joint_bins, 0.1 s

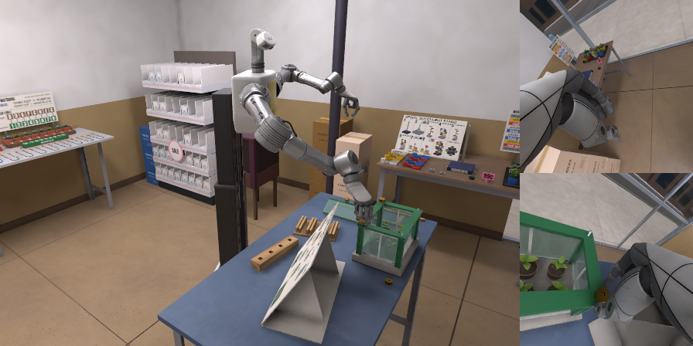R joints 41 78 -76 112 31 -74 122, 561 -497 183, 0 0 -100, 54 -84 0, 17, tips 15 27 134, 16 74 135, 7 47 80, -11 44 71. L joints 5 94 -14 133 53 -62 67, 522 456 385, 0 0 -100, -98 -19 0, 18, tips 16 -34 134, 26 -68 135, 7 -68 135, -11 -44 71. Torso joints 900. Base. Camera 441 -1721 851, -21 91 -37, 98 21 -2

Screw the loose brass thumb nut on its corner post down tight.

128 128 128 128 129 127 129 28 128 128 128 128 128 128 128 128 128 128 128 128 128 128 128 128 128 128 128 44 128 128 128 128 128 128 128 128 128 128 128 128 128 128 128 128
